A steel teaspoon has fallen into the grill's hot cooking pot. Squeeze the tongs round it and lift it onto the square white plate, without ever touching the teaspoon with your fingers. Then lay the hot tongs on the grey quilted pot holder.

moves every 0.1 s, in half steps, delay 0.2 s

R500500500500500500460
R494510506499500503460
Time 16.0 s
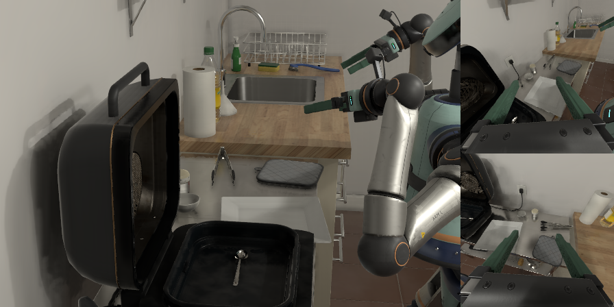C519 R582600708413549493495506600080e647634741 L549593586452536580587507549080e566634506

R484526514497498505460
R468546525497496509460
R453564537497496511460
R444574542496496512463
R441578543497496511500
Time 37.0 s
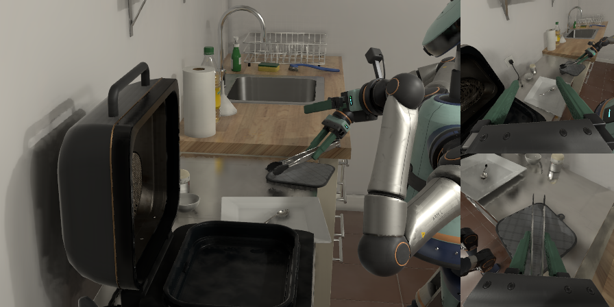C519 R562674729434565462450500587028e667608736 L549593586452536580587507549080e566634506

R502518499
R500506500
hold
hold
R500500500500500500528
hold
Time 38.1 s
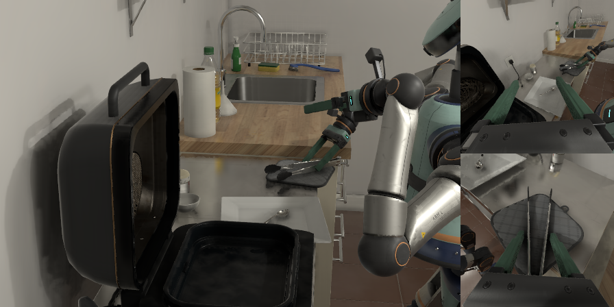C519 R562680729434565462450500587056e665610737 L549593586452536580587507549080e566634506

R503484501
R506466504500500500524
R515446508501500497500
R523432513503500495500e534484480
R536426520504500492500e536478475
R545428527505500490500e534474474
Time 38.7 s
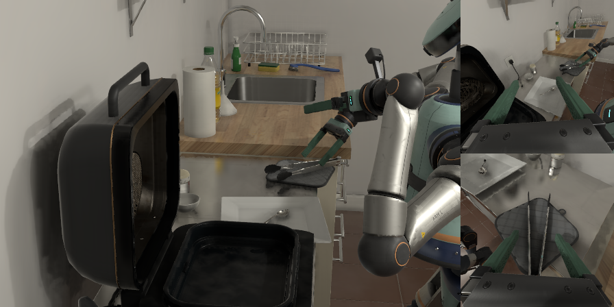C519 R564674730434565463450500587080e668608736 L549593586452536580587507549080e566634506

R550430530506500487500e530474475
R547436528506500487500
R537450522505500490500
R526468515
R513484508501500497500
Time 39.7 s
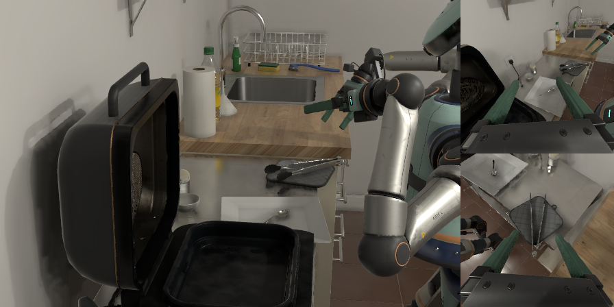C519 R579650739443575468451500587080e678600727 L549593586452536580587507549080e566634506

hold
hold
hold
hold
hold
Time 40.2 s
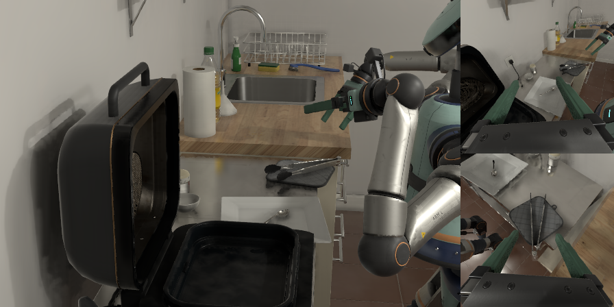C519 R579650739443575468450500587080e678600727 L549593586452536580587507549080e566634506

done
